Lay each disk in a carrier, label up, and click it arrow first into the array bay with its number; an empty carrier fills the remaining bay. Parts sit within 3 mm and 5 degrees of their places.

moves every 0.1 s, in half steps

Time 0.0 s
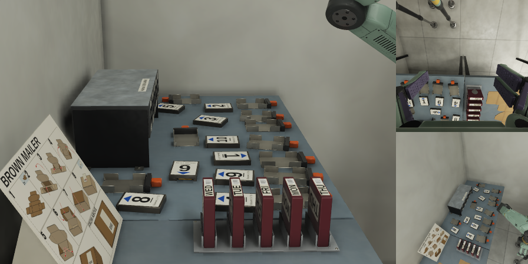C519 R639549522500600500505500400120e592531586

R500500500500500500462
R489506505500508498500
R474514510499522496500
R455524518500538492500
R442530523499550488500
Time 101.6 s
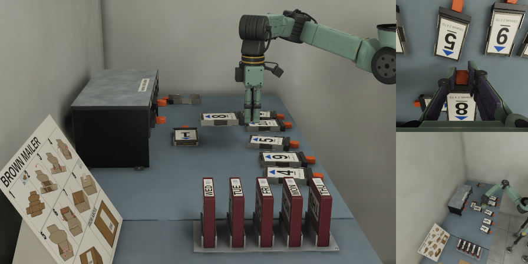C519 R536611622499600500506500400023e579560701

R420480594
R419482586502504504500
R423486567
R428488548
R439492522
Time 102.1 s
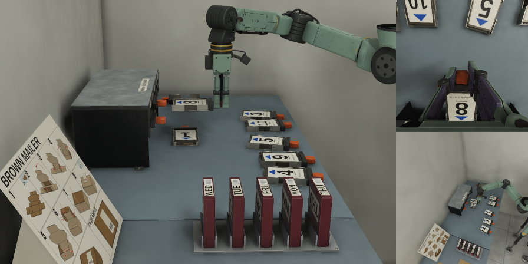C519 R516607642500600500503500400023e581560703

R450496505
R469498497
R485498497
R495498498
hold
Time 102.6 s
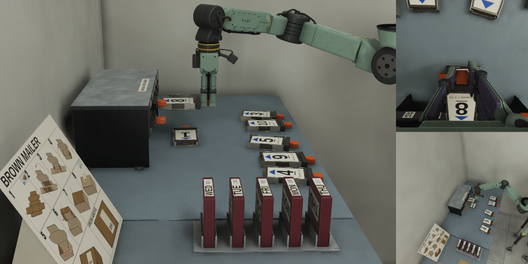C519 R508606643499600501503501400023e578560699

hold
hold
hold
R498498496
R494500494
R490500494
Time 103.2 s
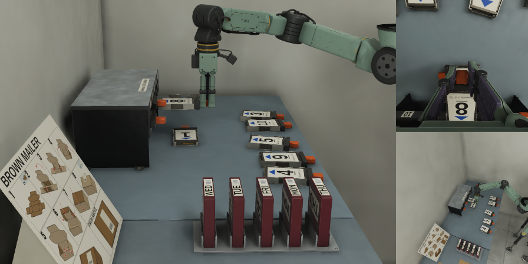C519 R507607642499600501503501400023e577560698

R485498497
R481498499
R475498500
R458500498499500503500
R439502497
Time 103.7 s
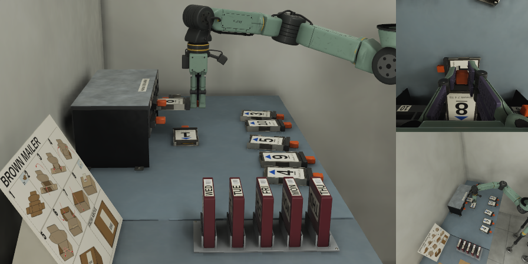C519 R499607642499600500503500400023e574560693

R427502497
R421502498
R419500499
R412500498
R426500498
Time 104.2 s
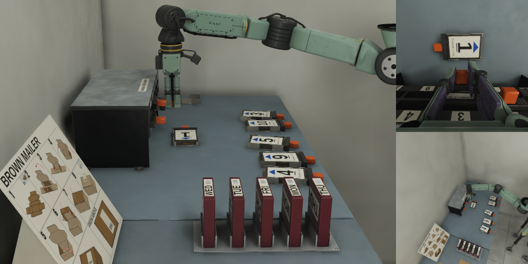C519 R480607641501600500504500400023e563561675

R446500498
R465500499
R481500499
R493498499
R504498500
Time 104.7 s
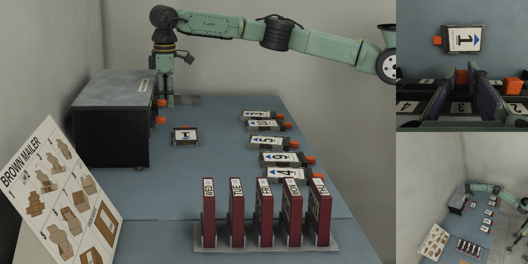C519 R477607641500600501504501400023e561561669

hold
R504498500
hold
hold
R504498498500502500516
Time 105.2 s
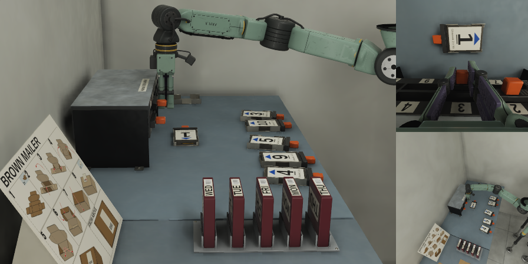C519 R477607641498600500504501400023e562561672

hold
hold
hold
hold
hold
R512500500
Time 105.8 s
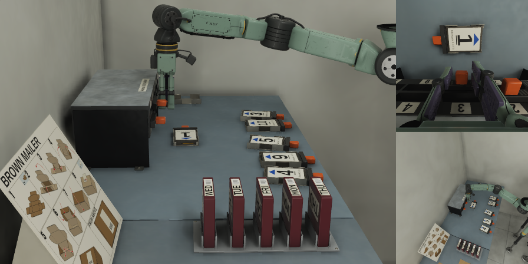C519 R478607641498600500503501400039e562561672

R530502501
R550500504
R567500509
R584500520499502498500
R599502535
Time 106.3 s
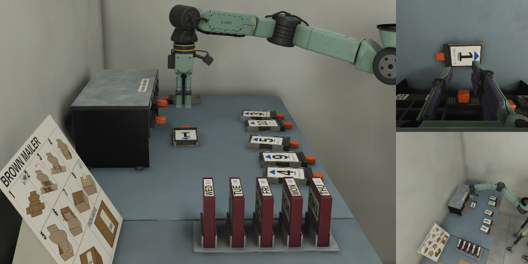C519 R492607643498600501502501400039e570561689

R606502547499504498500
R610504554501506497500
R609504557500506496500
R604506557498504496500
R606508560498506496500
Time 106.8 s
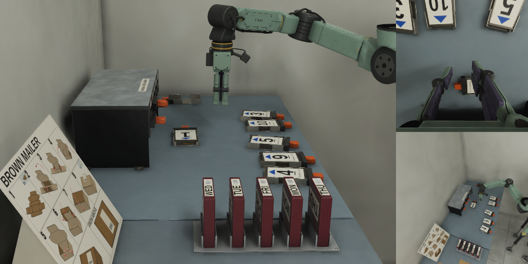C519 R521608657498600501498501400039e592561712

R606508560498506496500
R605508563501506497500
R604510564501506497500
R601514563498506496500
R604516564498506496500
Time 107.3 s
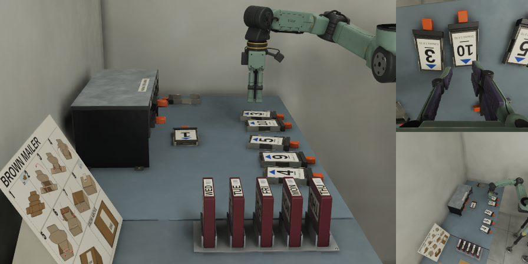C519 R549611674498600500492500400039e621564727

R602518565499506498500e627504524
R596522563501506497500e628492512
R585528558501504497500e614502504
R567534547499504498500
R544538535
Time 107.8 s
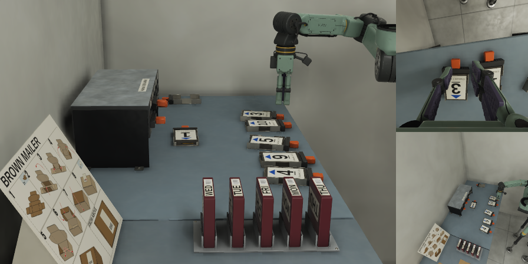C519 R572618689499600500488500401039e653567731

R521540521
R505532509
R499516503
hold
hold
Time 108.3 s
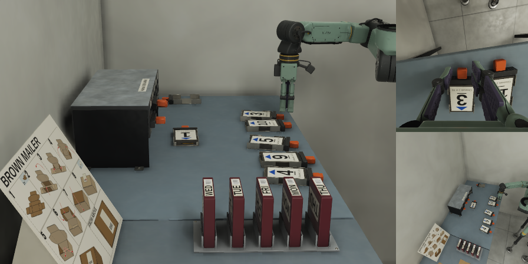C519 R575624692500600500487500401039e657571731

R494520501
R489540501
R488542500
R488530500500502500500
R493516499
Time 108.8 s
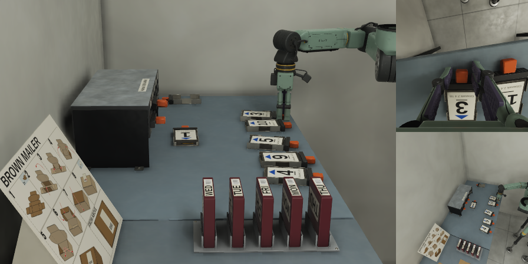C519 R572632692500600500486500401039e654574731

hold
hold
R501500502500500500473
hold
R500500500
hold
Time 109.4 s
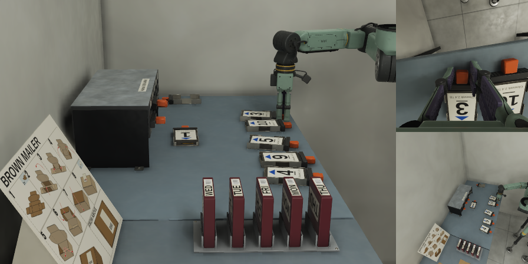C519 R572632692500600500486500401026e654575731

hold
hold
hold
hold
R500496500
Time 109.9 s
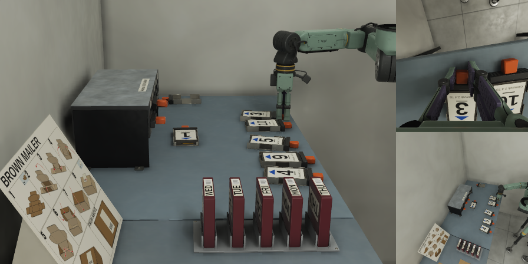C519 R572632692500600500486500401023e654575731

R500480500
R496458497
R488440486501498502500
R473432472
R451434449501494502500
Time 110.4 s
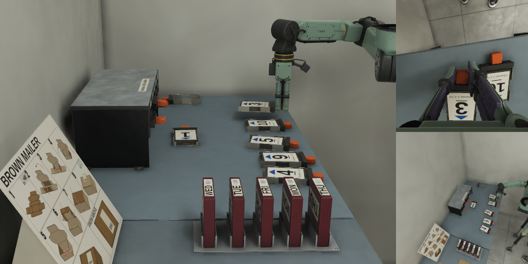C519 R570621689500600500487500401023e649568731

R432442430500492500500
R421450418501492502500
R416456414499492503500
R414462415500492504500
R411466417500492504500
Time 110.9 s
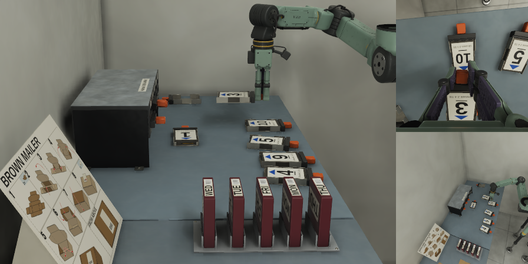C519 R549608668501600501495501400023e618558725

R410470419500492504500
R407472419499492503500
R406476424500494504500
R406480433500494504500
R411484446
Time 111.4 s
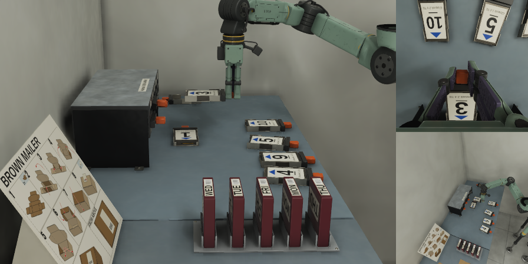C519 R524601647500600501501501400023e589553708

R421490464500496504500
R438494484
R451498497
R468500504
R484500504
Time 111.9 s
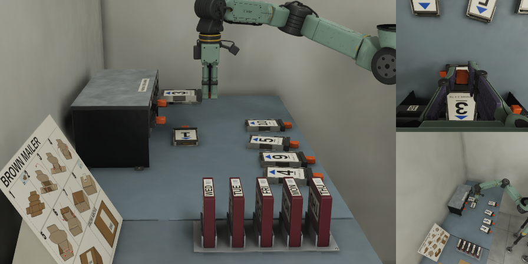C519 R509600642499600501503501400023e579553697

R495498503
hold
hold
hold
R491498500
R482498501
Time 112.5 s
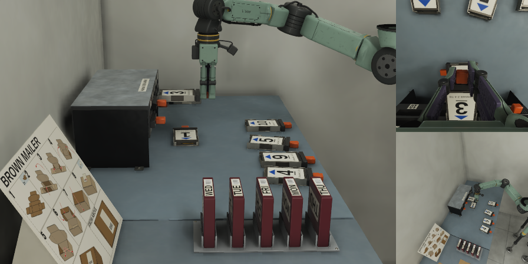C519 R507600642499600501503501400023e577554696

R478498501
R473498501
R456500499
R437502498
R427504497
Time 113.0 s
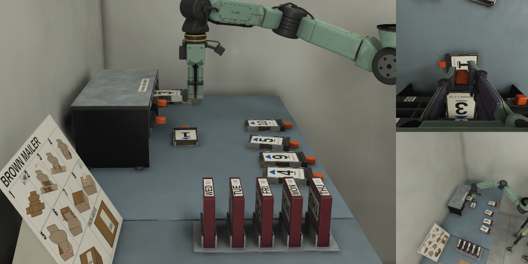C519 R497600642499600500503501400023e572555689

R421504498
R419502499
R411502501
R428500501
R447500499
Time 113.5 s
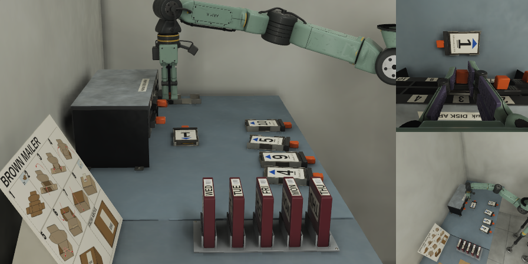C519 R479600641501600500504500400023e562557669

R468500499
R482500501500502509500
R491500500
R503500501
R504498500
